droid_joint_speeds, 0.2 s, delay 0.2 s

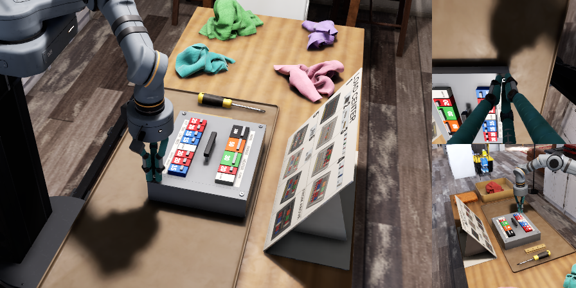R joints -47 94 65 53 -20 72 161, 506 -250 922, 0 0 -100, -75 -66 0, 9. Torso joints 833. Base. Camera 836 -1157 1837, -15 75 -65, 97 22 3

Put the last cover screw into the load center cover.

[0.12, -0.11, -0.13, 0.29, 0.07, -0.20, -2.15, 0.81, 0.000, 0.000, 0.000, 0.00]
